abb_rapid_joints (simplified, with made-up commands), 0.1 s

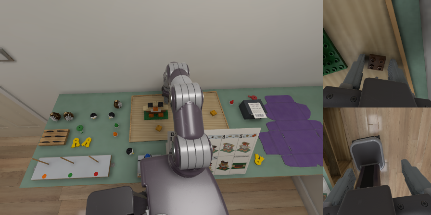R joints -5 -5 39 121 0 24 5, 306 -166 239, 0 0 -100, 0 -100 0, 94. L joints 86 66 29 49 0 36 58, 96 678 22, 0 1 -100, 60 80 0, 48. Torso joints 804. Base. Head 81 57. Camera -48 72 867, 9 54 -84, 99 -16 0
T_ROB_R: MoveAbsJ [-4.8,-4.6,39.5,121.4,0.1,23.8,4.7], v10, fine, tool0;
T_ROB_R: g_MoveTo 94.0;
T_ROB_L: MoveAbsJ [85.8,65.6,29.4,48.8,-0.1,35.8,57.5], v10, fine, tool0;
T_ROB_L: g_MoveTo 48.0;
Set_torso [804.2];
Set_base [0.0,0.0,0.0];
Set_head [80.9,56.9];

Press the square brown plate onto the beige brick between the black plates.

T_ROB_R: MoveAbsJ [-4.9,-4.6,39.5,121.4,0.1,23.8,4.8], v10, fine, tool0;
T_ROB_L: MoveAbsJ [85.8,65.5,29.6,49.0,-0.1,35.5,57.5], v10, fine, tool0;
T_ROB_L: g_MoveTo 44.0;
Set_base [-0.1,-0.1,0.0];
Set_head [80.7,56.8];
